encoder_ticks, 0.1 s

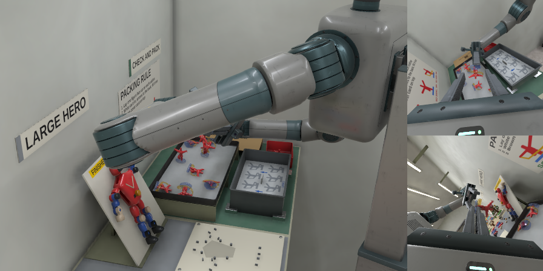R joints 16 21 -23 75 -44 81 -33, 522 -63 260, -6 94 32, 37 32 -87, 4. L joints 64 48 -89 119 -100 25 144, 522 13 294, 15 -84 -53, -96 0 -28, 61. Torso joints 911. Base. Camera -278 1175 907, 51 -75 -41, -82 -57 2
2233,2287,1785,2902,1542,2974,1674,4,2777,2593,1032,3400,911,2331,3684,61,911,0,0,2048

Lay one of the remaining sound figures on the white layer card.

2232,2285,1787,2902,1545,2977,1670,0,2777,2593,1031,3400,912,2332,3683,61,911,0,0,2048
